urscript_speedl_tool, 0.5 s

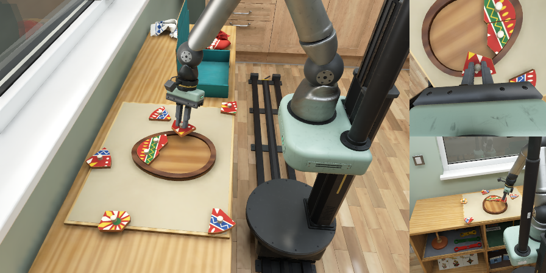R -72 655 790, -14 95 -27, -89 0 46, 15. Base. Camera 739, 0 67 74, 100 0 0

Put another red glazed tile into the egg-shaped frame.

speedl(in_tool([0.023, 0.003, 0.039, 0.26, 0.01, -0.78]), a=5)
rq_move(255)
set_base([0.000, 0.000, 0.000])
